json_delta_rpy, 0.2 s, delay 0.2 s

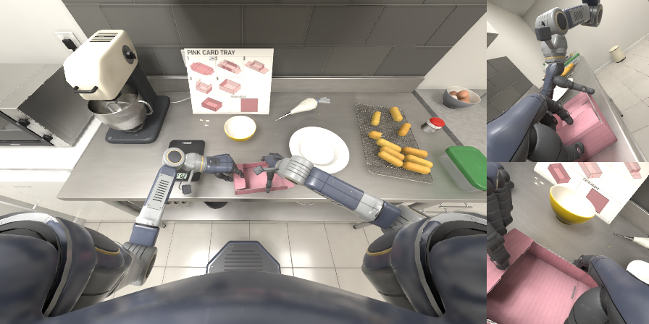R 422 -97 26, -7 14 -99, 99 11 -5, 96, tips 27 -30 115, 22 107 120, 4 108 128, -17 140 103, -39 125 83. L 399 34 51, 5 -44 -90, -10 89 -45, 15, tips 21 -28 125, 21 -75 127, 5 -40 64, -9 -38 59, -21 -38 54. Base. Head 0 58. Camera 100 0 640, 53 0 -85, 0 -100 0

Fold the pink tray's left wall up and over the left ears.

{"left": {"position": {"x": 0.1, "y": -1.1, "z": -8.1}, "rotation": {"roll": 9.1, "pitch": 1.0, "yaw": 0.4}, "grip": 0.16}}
